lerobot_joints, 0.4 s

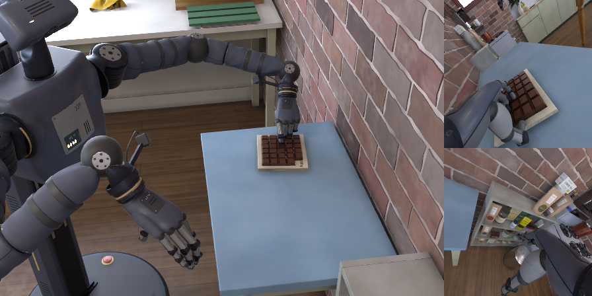R joints 81 53 -51 107 -114 97 -137, 554 -266 270, 0 0 -100, 100 0 0, 96, tips 15 -12 123, 21 106 124, 4 106 125, -13 107 122, -28 104 102. L joints 63 68 -74 58 134 -77 -89, 513 465 17, -1 -18 -98, -37 91 -17, 34, tips 16 -14 110, 15 -80 111, 6 -45 63, -10 -43 56, -22 -42 51. Torso joints 618. Camera 974 -846 1022, -37 71 -60, 90 43 -4
{"right_j1.pos": 81.4, "right_j2.pos": 53.3, "right_j3.pos": -51.1, "right_j4.pos": 107.4, "right_j5.pos": -114.3, "right_j6.pos": 97.0, "right_j7.pos": -136.6, "right_grip.pos": 100, "right_thumb_x.pos": 14.9, "right_thumb_y.pos": -12.0, "right_thumb_z.pos": 123.1, "right_index_x.pos": 21.1, "right_index_y.pos": 105.6, "right_index_z.pos": 124.2, "right_middle_x.pos": 3.9, "right_middle_y.pos": 106.3, "right_middle_z.pos": 125.3, "right_ring_x.pos": -12.5, "right_ring_y.pos": 106.7, "right_ring_z.pos": 121.6, "right_little_x.pos": -28.2, "right_little_y.pos": 104.3, "right_little_z.pos": 102.2, "left_j1.pos": 62.9, "left_j2.pos": 68.3, "left_j3.pos": -73.5, "left_j4.pos": 58.4, "left_j5.pos": 134.5, "left_j6.pos": -76.8, "left_j7.pos": -89.1, "left_grip.pos": 35, "left_thumb_x.pos": 15.9, "left_thumb_y.pos": -13.5, "left_thumb_z.pos": 109.9, "left_index_x.pos": 15.2, "left_index_y.pos": -79.7, "left_index_z.pos": 110.6, "left_middle_x.pos": 6.4, "left_middle_y.pos": -44.9, "left_middle_z.pos": 62.5, "left_ring_x.pos": -10.0, "left_ring_y.pos": -43.4, "left_ring_z.pos": 55.6, "left_little_x.pos": -21.9, "left_little_y.pos": -42.0, "left_little_z.pos": 50.7, "t1.pos": 617.7}

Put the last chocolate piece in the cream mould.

{"right_j1.pos": 81.5, "right_j2.pos": 53.4, "right_j3.pos": -51.1, "right_j4.pos": 107.4, "right_j5.pos": -114.3, "right_j6.pos": 97.0, "right_j7.pos": -136.5, "right_grip.pos": 100, "right_thumb_x.pos": 14.9, "right_thumb_y.pos": -12.0, "right_thumb_z.pos": 123.1, "right_index_x.pos": 21.1, "right_index_y.pos": 105.6, "right_index_z.pos": 124.3, "right_middle_x.pos": 3.9, "right_middle_y.pos": 106.3, "right_middle_z.pos": 125.3, "right_ring_x.pos": -12.6, "right_ring_y.pos": 106.7, "right_ring_z.pos": 121.6, "right_little_x.pos": -28.2, "right_little_y.pos": 104.3, "right_little_z.pos": 102.2, "left_j1.pos": 64.1, "left_j2.pos": 71.0, "left_j3.pos": -72.7, "left_j4.pos": 62.4, "left_j5.pos": 133.4, "left_j6.pos": -76.2, "left_j7.pos": -85.4, "left_grip.pos": 36, "left_thumb_x.pos": 15.9, "left_thumb_y.pos": -13.4, "left_thumb_z.pos": 109.0, "left_index_x.pos": 15.7, "left_index_y.pos": -81.0, "left_index_z.pos": 110.3, "left_middle_x.pos": 6.5, "left_middle_y.pos": -43.9, "left_middle_z.pos": 68.5, "left_ring_x.pos": -10.0, "left_ring_y.pos": -41.4, "left_ring_z.pos": 59.6, "left_little_x.pos": -21.9, "left_little_y.pos": -40.0, "left_little_z.pos": 54.7, "t1.pos": 617.7}
